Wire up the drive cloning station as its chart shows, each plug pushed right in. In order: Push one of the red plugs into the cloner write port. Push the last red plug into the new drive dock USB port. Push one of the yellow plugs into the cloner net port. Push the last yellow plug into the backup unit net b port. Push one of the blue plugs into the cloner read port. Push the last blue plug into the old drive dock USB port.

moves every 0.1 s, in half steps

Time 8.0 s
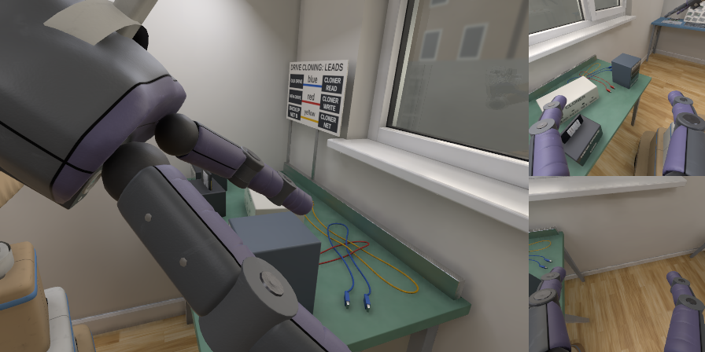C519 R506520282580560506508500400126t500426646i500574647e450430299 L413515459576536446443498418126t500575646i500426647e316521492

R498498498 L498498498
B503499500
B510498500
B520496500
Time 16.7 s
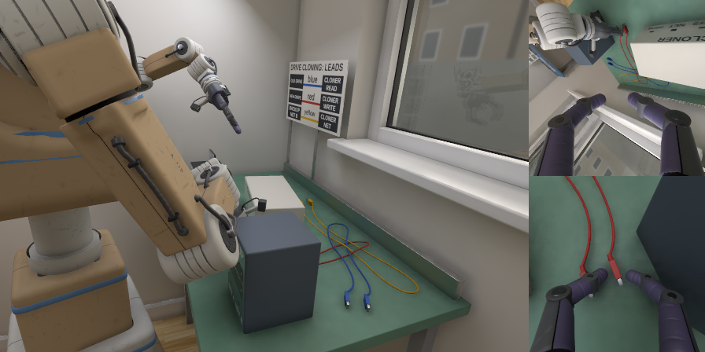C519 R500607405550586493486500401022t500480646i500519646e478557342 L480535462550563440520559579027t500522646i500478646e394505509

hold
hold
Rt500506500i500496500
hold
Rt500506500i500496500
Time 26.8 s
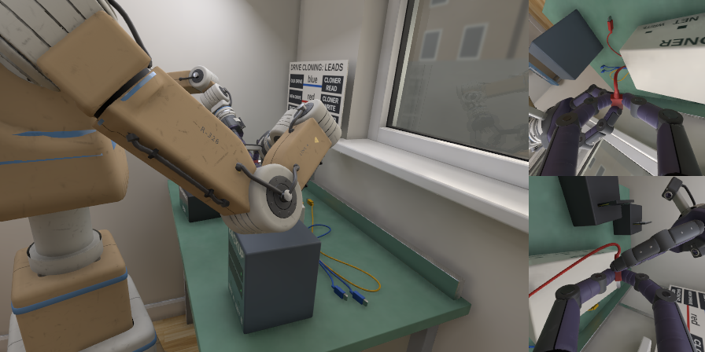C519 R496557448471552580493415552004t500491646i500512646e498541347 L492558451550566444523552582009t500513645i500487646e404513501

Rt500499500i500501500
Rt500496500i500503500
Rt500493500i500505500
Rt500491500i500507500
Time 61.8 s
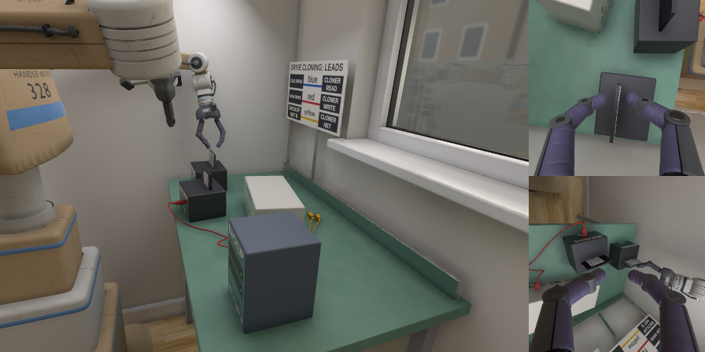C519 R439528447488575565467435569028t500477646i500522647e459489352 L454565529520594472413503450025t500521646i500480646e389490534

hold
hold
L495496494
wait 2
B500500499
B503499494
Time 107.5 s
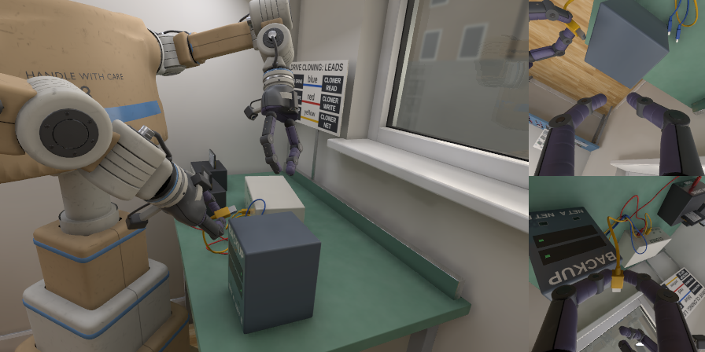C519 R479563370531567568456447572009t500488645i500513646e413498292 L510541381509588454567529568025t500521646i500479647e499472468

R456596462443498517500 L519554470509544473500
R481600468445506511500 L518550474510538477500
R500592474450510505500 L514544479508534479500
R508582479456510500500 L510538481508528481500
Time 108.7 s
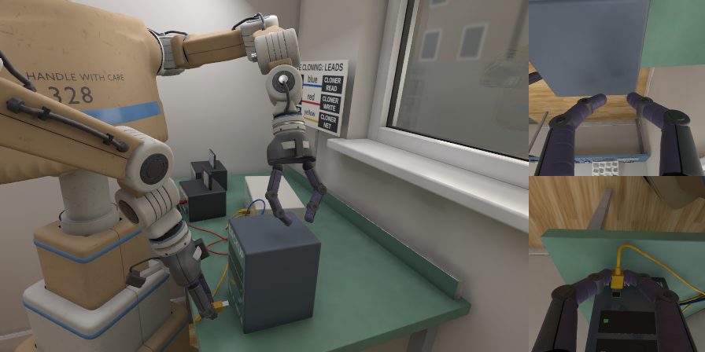C519 R479599358534593512467500594009t500488645i500513646e431502311 L516559372513591460595500533025t500521646i500479647e496479451

hold
hold
R504498504498500504500 L496504502t500496500i500505500
R511500505497500508500 L496514504
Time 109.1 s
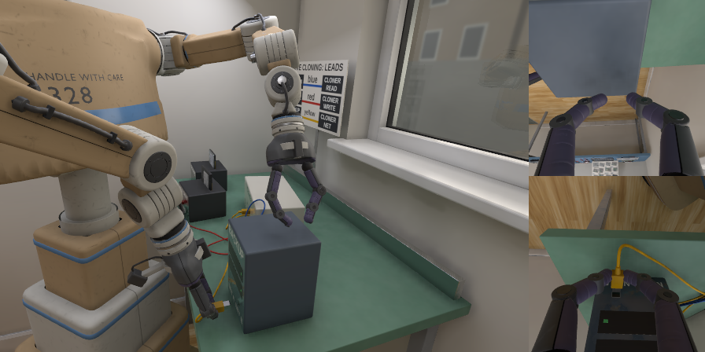C519 R480599358532594511467500594009t500488645i500513646e432502312 L516560372514591460595500533022t500519646i500481647e496479451

R517500506497500510500 L498518504i500505500
R517498506499500508500 L498518504t500496500i500505500
R513498507498500504500 L496516502t500496500i500505500
R511498505t500524487i500464478 L496516502i500505500
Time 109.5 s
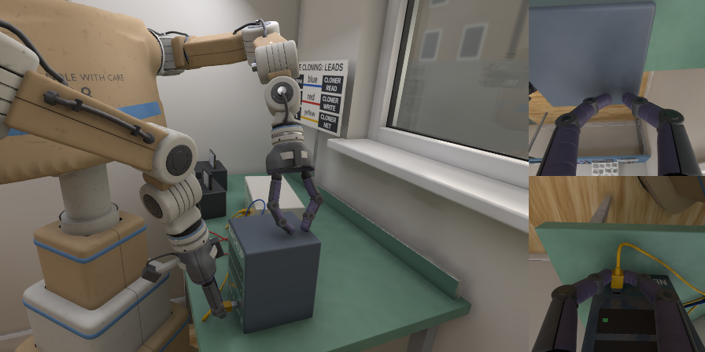C519 R483599360528596510467500594009t500488645i500513646e435501317 L516564372514591460595500533011t500514646i500487647e496482451

R509498505 L496516502t500496501i500505500
R506498503 L496518504t500496500i500504500e500508496
R504498504 L498520504i500504500
R504498502500500502500 Lt500496500i500504500
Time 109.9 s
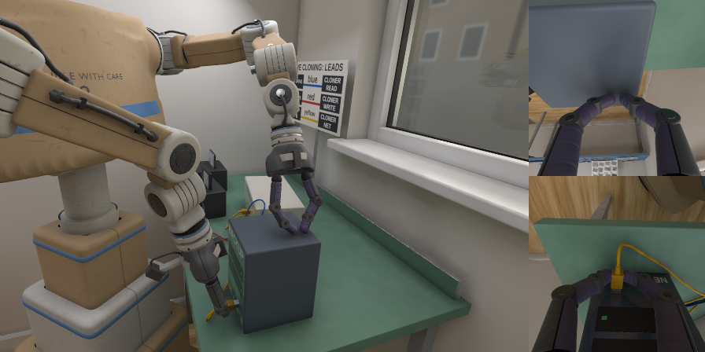C519 R484599360528596510467500594009t500488645i500513646e435502318 L517564372515590459594499533004t500511645i500491646e496482451

Li500504501
hold
L492520503t500497501i500503501
R508498503 Lt500496500
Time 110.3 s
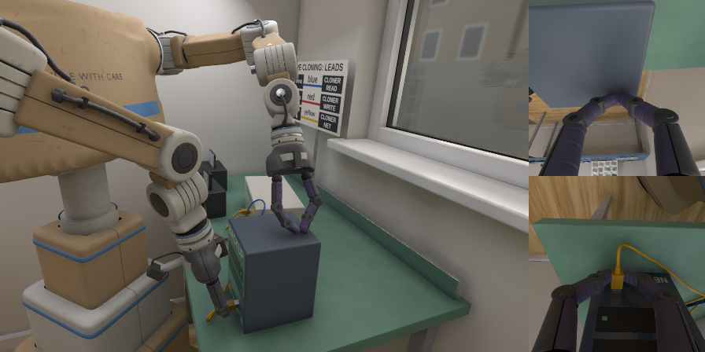C519 R484599360527596510467499594009t500488645i500513646e436502319 L517564372515590459594499533000t500510646i500494646e496482451

R513498505
R513498505 Lt500495500
R515496507 Lt500491496i500514493
Lt500481490i500527484
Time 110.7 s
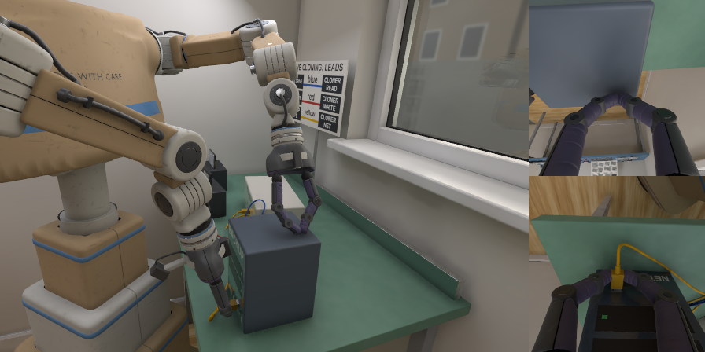C519 R485599360526596510467499594009t500488645i500513645e436502320 L517564372516590459594499533000t500508646i500496646e496482451

R513496507 Lt500474484i500536474
R513496507
R515496507 Lt500476486
Li500534476
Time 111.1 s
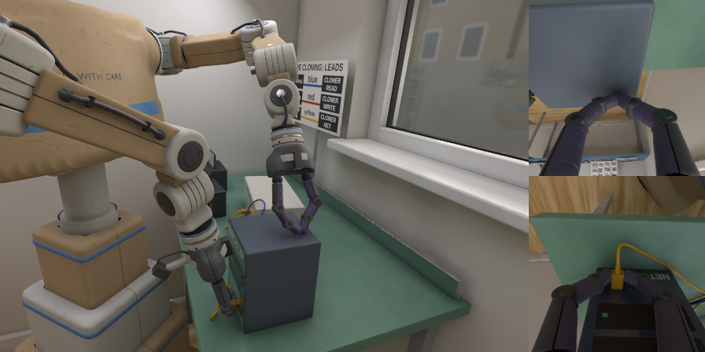C519 R486599360526596510467499594009t500488645i500513646e436502321 L517565372515590459594499533000t500507644i500497645e496482451

hold
hold
R502496504t500518492i500472485
R496492502t500506498i500490496 L492514505t500485492i500523485
R492478499t500499500i500501500 L494492503t500502499i500500497
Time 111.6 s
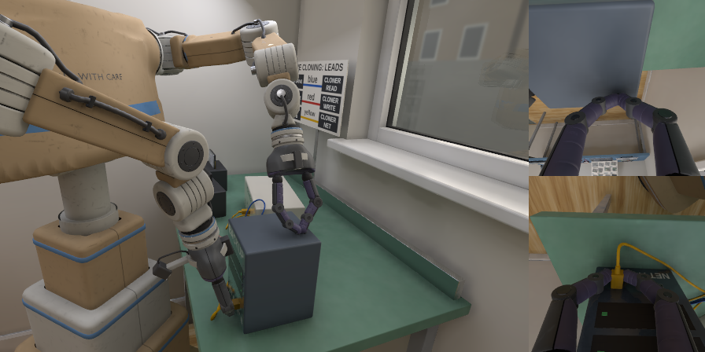C519 R486599361527596510467499594010t500487646i500513646e436502320 L517565372515590459594499533000t500507644i500497645e496482451

R490462497t500497499i500503500 L494468503t500514501i500483501
R486444497t500497499 L494448503498498502500t500515501i500482501
R484430498t500497500i500502500 L490448505497498506500t500512502
R484412498t500497501 L484460506493496513500
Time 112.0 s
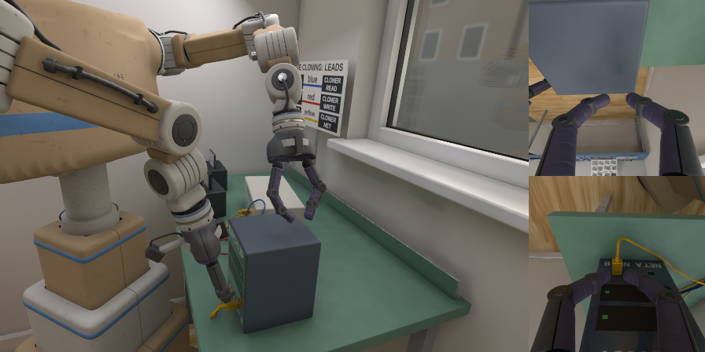C519 R484589360527596510467499594016t500484645i500516646e435495316 L516557372513590459594502534023t500521646i500482646e496478453

R483396494i500502501e488428481 L478468504492492517500e505498510
R481384490502502502500t500498501e482420480 L467480507490488525500e511506527
R480380484507510505500 L457490508489484531500e513516533
R479412472513530515500t500499500i500501500 L451498509489484535500e513524531
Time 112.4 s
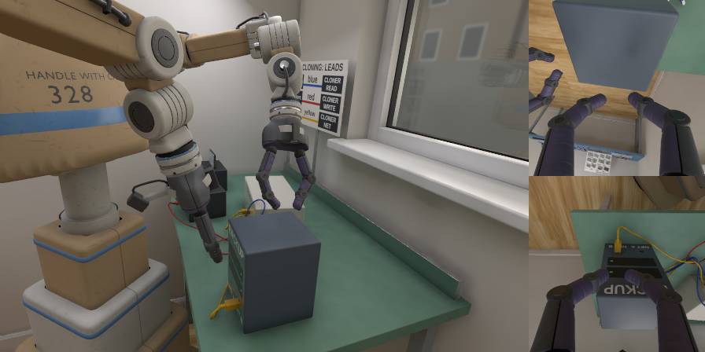C519 R480565358527596511470497595020t500481646i500518647e430479311 L509553373501588453589520541027t500522646i500479646e498478459

R478446460522550524500 L451500509491484535500
R480472456527558528500 L455504510493486533500
R480486454529562527500 L457504510495488533500
R480494454529562527500 L459502512497488530500
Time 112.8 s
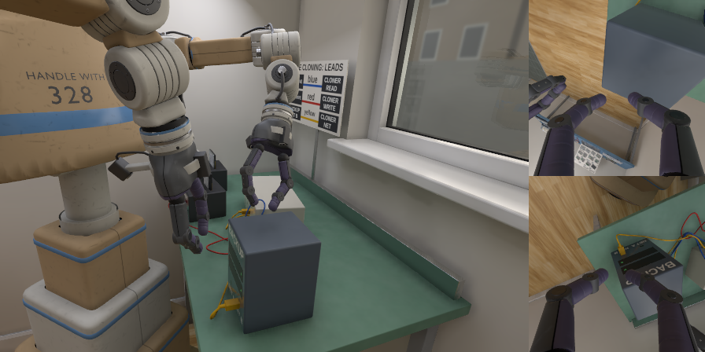C519 R476558349516597520511478597021t500481646i500519647e424477302 L500553375486584448576543548027t500523646i500479646e501484465

R478496454527560528500 L459502514499488528500
R476498454527560528500 L459502514501488530500
R478500454527560528500 L459502514503488530500
R475500450527560530500 L457502514503490528500
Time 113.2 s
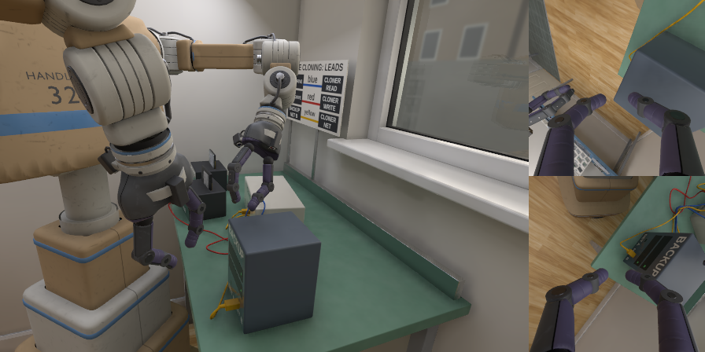C519 R472557339509594534557467575021t500481646i500519647e416482295 L491554377473580446560558555027t500523646i500479646e502489469

R475498450527558530500 L459498514502492526500
R476496456523556528500 L461500516504494526500
R476498460519552526500e474510482 L465498515506496522500
R476498464514546525500e479502486 L469500513506498518500
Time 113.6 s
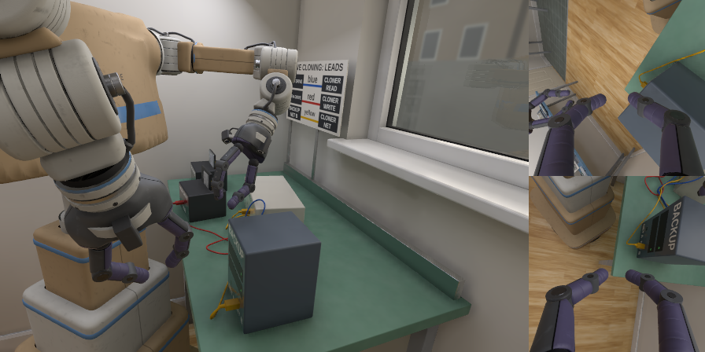C519 R467557330507589546586471543021t500481646i500519647e408486289 L483554380463576447547565560027t500523646i500479646e502493472

R479496470512540523500e483492494 L473498511504498516500
R484496477508532519500 L481498510503498512500
R488494483506526516500 L485498509503500508500
R489496489503520512500 L487500507503502506500
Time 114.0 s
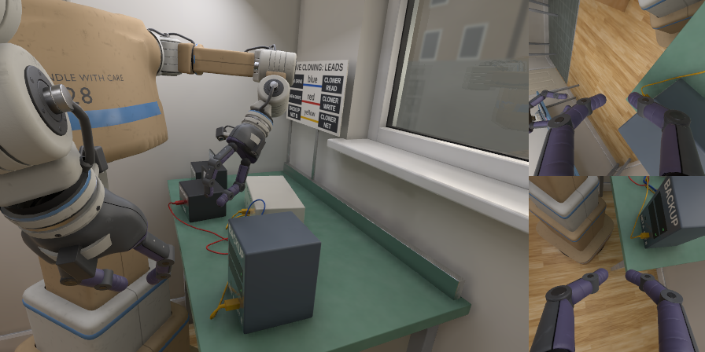C519 R464557323507585552598485513021t500481646i500519647e405486287 L478554381456573449540567562027t500523646i500479646e502495473

R489498491503516510500 L490500505500500504500
R491498493503512508500e502494500 L492498505500500504500
R494496497503510506500e502488502 L492498505
R496496498500506504500 L494498505500500502500
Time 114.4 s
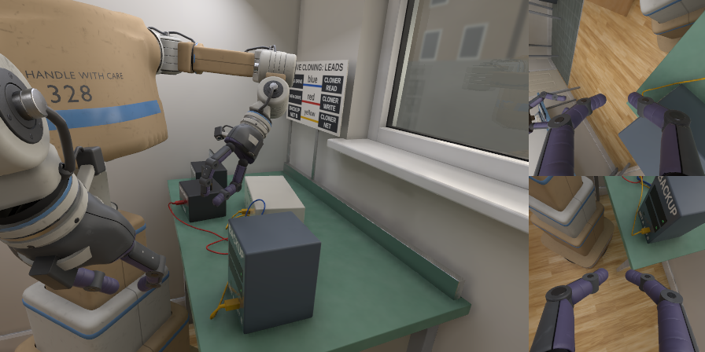C519 R462557321507585553600491502021t500481646i500519647e403485286 L477554382454573449538568563027t500523646i500479646e502495473

hold
hold
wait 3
R498496504
hold
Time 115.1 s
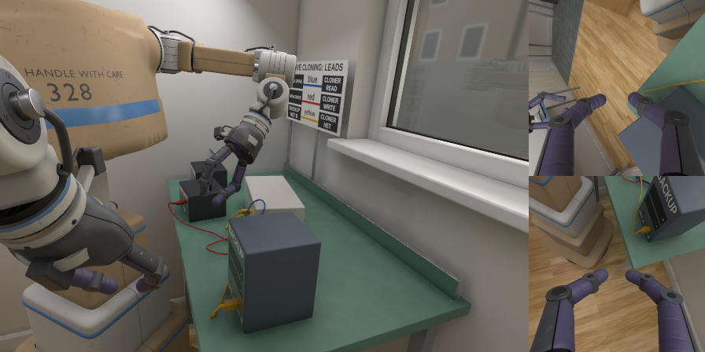C519 R462557321506585553600491502021t500481646i500519647e403484286 L476555382453572449537568563027t500523646i500479646e502495473

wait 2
B500499504
B501498512
B502497522
B503496532
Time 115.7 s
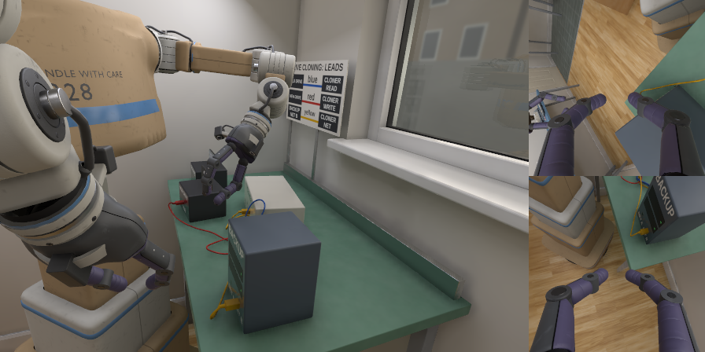C519 R465557322505585553599491505021t500481646i500519647e408484286 L478555384455572448535568564027t500523646i500479646e500495476

B504494540
B505493548
B505492556
B506492562
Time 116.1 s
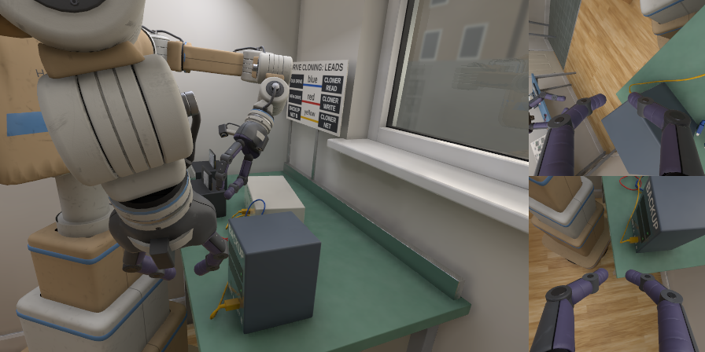C519 R479557329497585553598492519021t500481646i500519647e427484285 L482555392463572442526568568027t500523646i500479646e492495486

B507491569
B507490572
B507489577
B508488582
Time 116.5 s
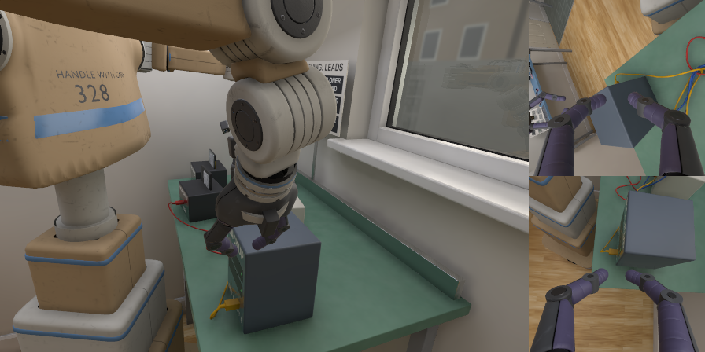C519 R497557345486585551591492540021t500481646i500519647e456484290 L487555407476572435511568572027t500523646i500479646e476495500

B508489582
B508489582
R496496504 B508488584
B508488583
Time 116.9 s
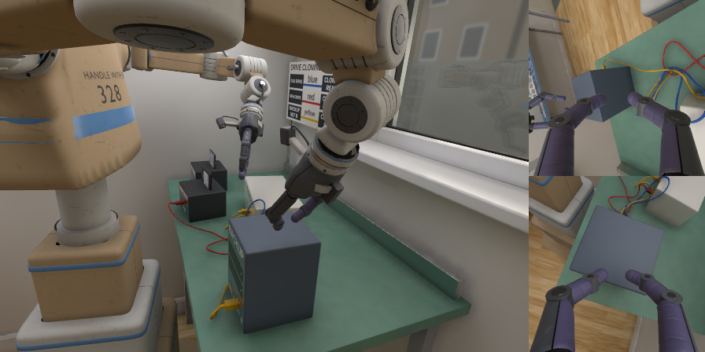C519 R511557363475585547581492558021t500481646i500519647e486484303 L488555422491572432495568573027t500523646i500479646e455495512

B508489578
B507490575
B506491570
B506491563
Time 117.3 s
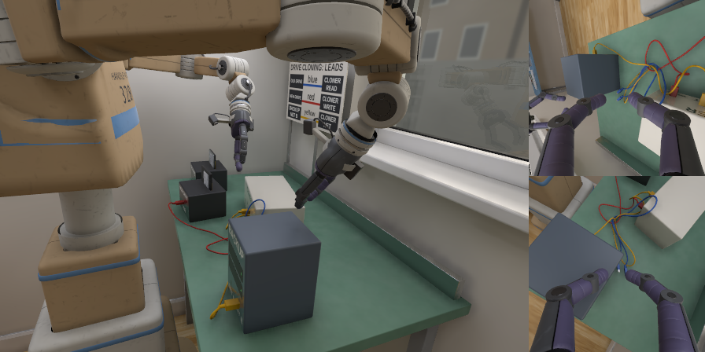C519 R523557388464585539564492577021t500481646i500519647e511484321 L486555439508572431477568569027t500523646i500479646e433495518

B506492557
B505493550
B504494541
B503495534
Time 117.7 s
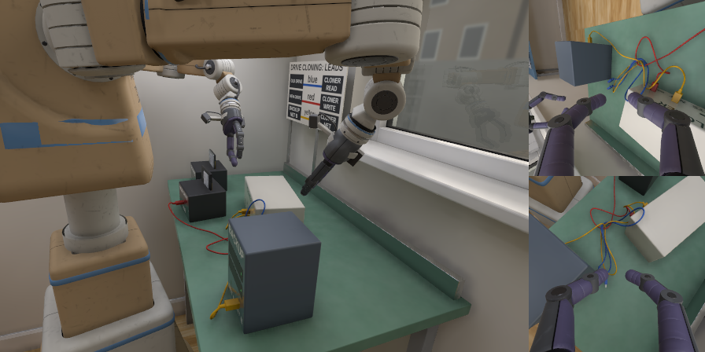C519 R526557403459585534552492585021t500481646i500519647e525484336 L483555448517572433467568565027t500523646i500479646e419495519

B502497525
B501498515
hold
hold
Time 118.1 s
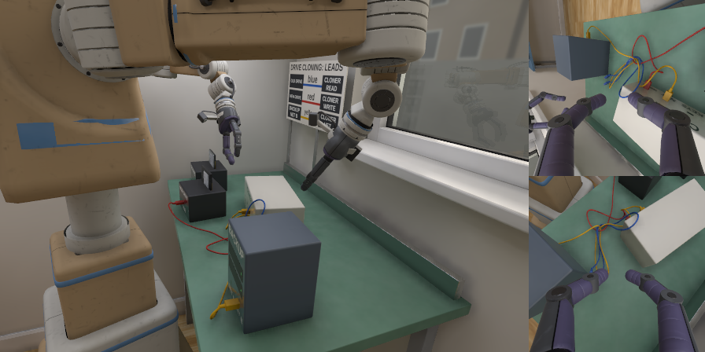C519 R527557410457585531547492588021t500481646i500519647e529484342 L480555452522572434463568563027t500523646i500479646e413495519

R498500498 B500500500
R501512492498502502500
R507530485
R512546477496504502500
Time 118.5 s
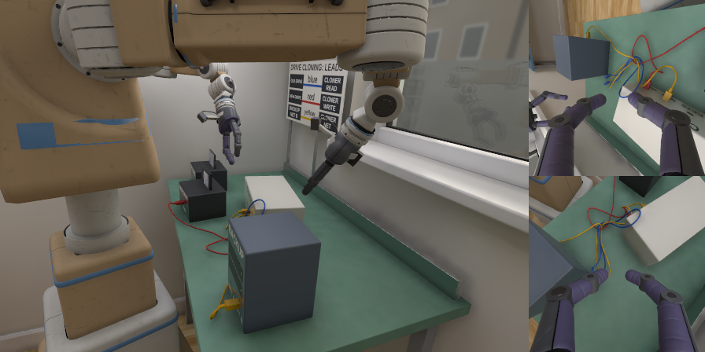C519 R528560408456584531548493588021t500481646i500519647e529486342 L480555452522572434463568563027t500523646i500479646e414495518

R515560468494506505500
R516576460494508503500
R518588456494506501500
R516588456494504499500
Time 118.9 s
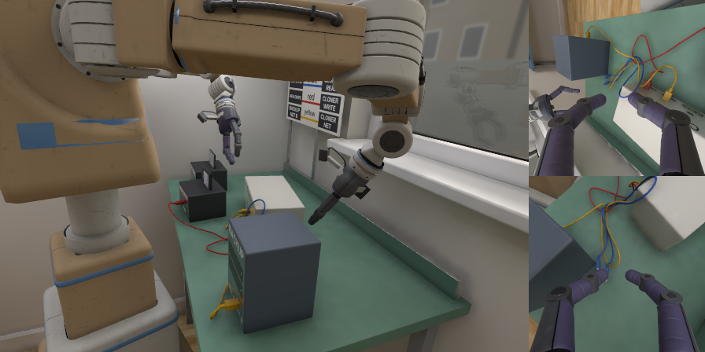C519 R532576400455585529552498586021t500481646i500519647e529494342 L480555452522572435463568563027t500523646i500479646e414495518

R511584463494502497500
R502572474496502496500
R495560486
R490544497498500496500
